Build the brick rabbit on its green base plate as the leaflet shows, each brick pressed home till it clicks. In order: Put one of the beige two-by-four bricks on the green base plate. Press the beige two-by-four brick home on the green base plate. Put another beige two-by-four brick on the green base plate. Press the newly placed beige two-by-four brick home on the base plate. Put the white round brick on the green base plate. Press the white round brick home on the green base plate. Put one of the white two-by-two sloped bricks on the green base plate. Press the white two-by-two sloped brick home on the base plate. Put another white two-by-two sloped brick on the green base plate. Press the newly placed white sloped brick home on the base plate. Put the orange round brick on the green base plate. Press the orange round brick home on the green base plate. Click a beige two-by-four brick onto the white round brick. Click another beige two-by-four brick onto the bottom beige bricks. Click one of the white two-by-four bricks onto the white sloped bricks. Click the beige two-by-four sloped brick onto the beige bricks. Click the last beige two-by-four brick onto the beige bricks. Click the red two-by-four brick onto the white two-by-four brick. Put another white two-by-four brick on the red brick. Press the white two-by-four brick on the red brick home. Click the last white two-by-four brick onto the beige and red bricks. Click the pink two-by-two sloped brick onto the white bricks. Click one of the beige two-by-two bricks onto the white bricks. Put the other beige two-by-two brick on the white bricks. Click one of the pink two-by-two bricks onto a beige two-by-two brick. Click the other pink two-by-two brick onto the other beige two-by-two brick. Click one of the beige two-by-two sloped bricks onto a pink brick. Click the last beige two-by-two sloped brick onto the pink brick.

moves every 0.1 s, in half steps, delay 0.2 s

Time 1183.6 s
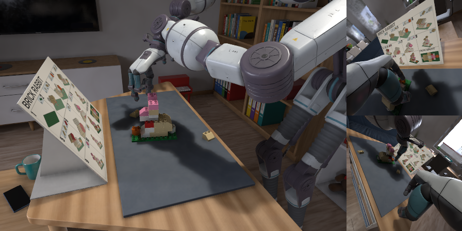C528 R496573537500600500438500422025t521527653i522589655m509554592e585483637 L471587456499600497556502583025t521474653i522411655m509446593e559544391

R500500500 L471542532501490503500e471464544
L478530522501494503500e478468531
L489516512501496503500e487482516
hold
hold
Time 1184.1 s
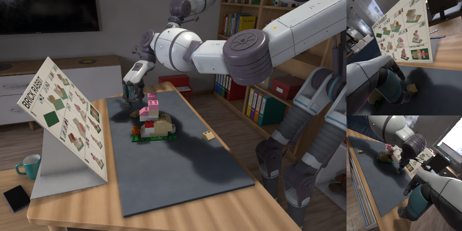C528 R496573537500600500437500422025t521527653i522589655m509554592e585483637 L462600466499600497546503589025t521474653i522411655m509446593e552538408

hold
hold
L498514499500498500500e494492503
L497526501500496500500e492484507
L497534501e494492510
